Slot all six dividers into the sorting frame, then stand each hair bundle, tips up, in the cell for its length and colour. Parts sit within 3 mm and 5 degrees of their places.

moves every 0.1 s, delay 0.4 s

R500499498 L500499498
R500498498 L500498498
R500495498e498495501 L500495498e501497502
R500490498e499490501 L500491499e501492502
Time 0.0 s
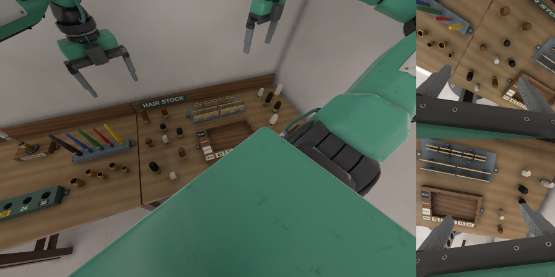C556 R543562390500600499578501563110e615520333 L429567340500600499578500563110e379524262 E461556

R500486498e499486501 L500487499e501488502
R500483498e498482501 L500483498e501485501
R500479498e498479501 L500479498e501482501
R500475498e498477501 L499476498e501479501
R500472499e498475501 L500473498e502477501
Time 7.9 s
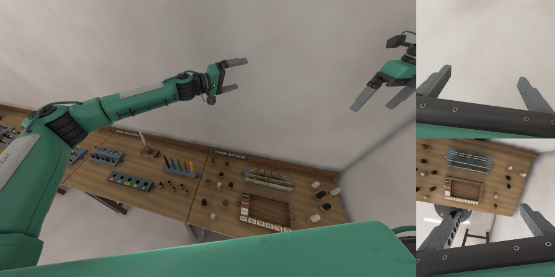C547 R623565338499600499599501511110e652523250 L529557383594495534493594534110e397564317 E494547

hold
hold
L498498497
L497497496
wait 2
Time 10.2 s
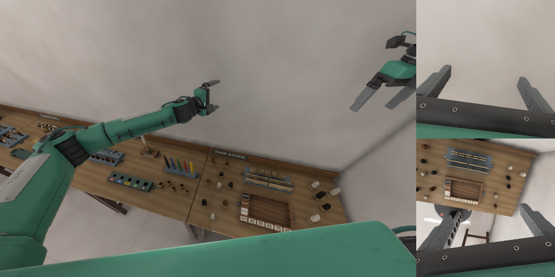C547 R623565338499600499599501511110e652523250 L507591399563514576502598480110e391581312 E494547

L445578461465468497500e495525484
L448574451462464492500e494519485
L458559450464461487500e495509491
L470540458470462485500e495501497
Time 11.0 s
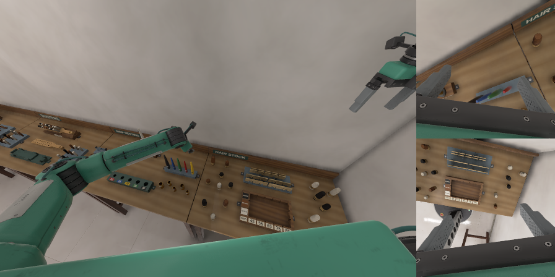C547 R623565338499600499599501511110e652523250 L466652376502585553567539436110e385602299 E494547

L491505476485473494500e498494502
L493502478486476496500e499495502
L494501482488481498500e500496502
L495500485491485499500e499497501
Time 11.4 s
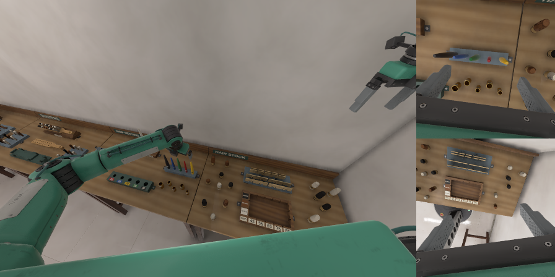C547 R623565338499600499599501511110e652523250 L459660363498597524595508471110e382600299 E494547

L496500488493488499500e499498501
L497499492495493499500e500499501
L498499496498497500500e501499501
L499499498500499500500
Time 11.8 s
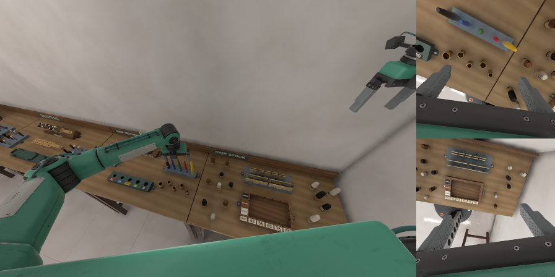C547 R623565338499600499599501511110e652523250 L457661355498600504600502504110e381598299 E494547

hold
hold
hold
hold
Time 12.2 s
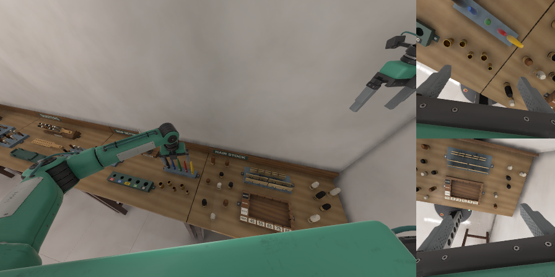C547 R623565338499600499599501511110e652523250 L456661352499600498599502513110e381597299 E494547

hold
L499500500
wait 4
R500500498
R502504499
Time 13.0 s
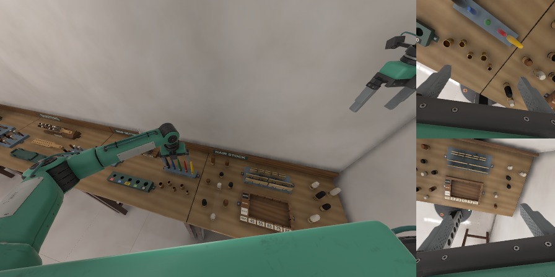C547 R623565338499600499599501511110e652523250 L456661352499600499599501513110e381597299 E494547

R504508500500499500500
R506513500500498500500e504514504
R508517501e506520504
R509521502500498500500e506522504
R510525502500497500500e506525503
R510531502500497500500e506530503
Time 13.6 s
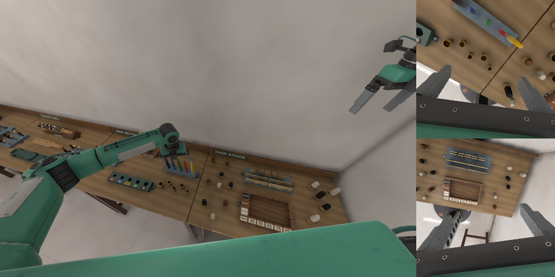C547 R624568338499600499599501512110e653525251 L456661352499600499599501513110e381597299 E494547

R509534502500497500500e505532504
R508538502500496500500e504535504
R507542502500496500500e503539504
R505546502500495500500e500543506
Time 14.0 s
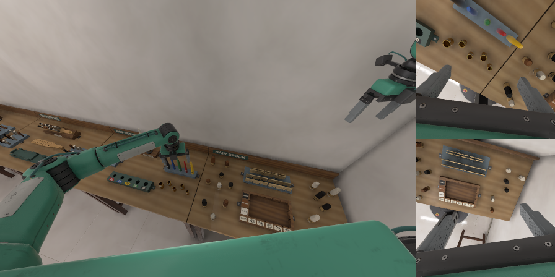C547 R629578340499600499599501516110e656536252 L456661352499600499599501513110e381597299 E494547

R502550501499494500500e498545506
R499553500499494500500e495550506
R494554501499494500500e492553505
R488557501499493500500e487559508
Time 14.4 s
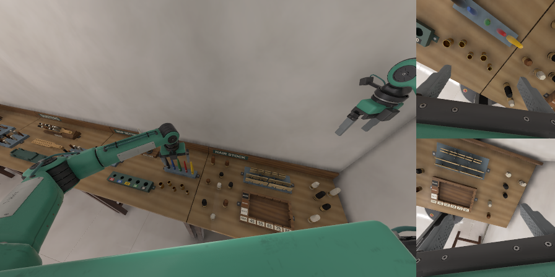C547 R632596342498600499598502522110e658553254 L456661352499600499599501513110e381597299 E494547

R484556502500492499500e483558508
R478556502499492499500e479558508
R473555502499492500500e475557509
R468554502499491500500e470557508
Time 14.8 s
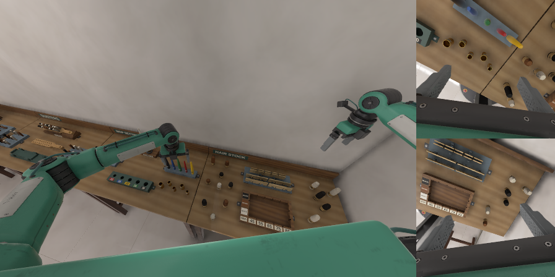C547 R631620344498600497595503531110e656575256 L456661352499600499599501513110e380597299 E494547

R463552502499491500500e466554508
R458549501500491500500e463551508
R455545501500490500500e461547507
R452540500500490500500e458544507
